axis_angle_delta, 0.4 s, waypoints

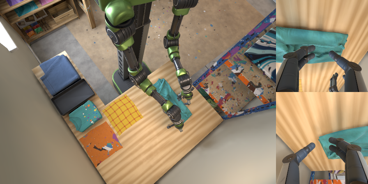R 683 -93 94, 12 19 -97, -99 12 -10, 36, tips 0 -27 145, 12 26 147, -12 26 146. L 558 56 106, 19 -10 -98, 98 10 18, 36, tips 0 27 146, 12 -26 147, -12 -26 147. Base. Camera 582 -506 1399, -21 22 -95, 55 83 7

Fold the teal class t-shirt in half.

right position: 1.4 4.1 -2.3; rotation: -0.60 0.36 0.71 9.8; gripper: 3.6; thumb: 0.0 0.0 0.0; index: 0.0 0.0 0.0; middle: 0.0 0.0 0.0
left position: 12.3 1.3 -3.5; rotation: 0.09 0.86 -0.50 9.3; gripper: 3.6; thumb: 0.0 0.0 0.0; index: 0.0 0.0 0.0; middle: 0.0 0.0 0.0
base: 0.0 0.0 0.0
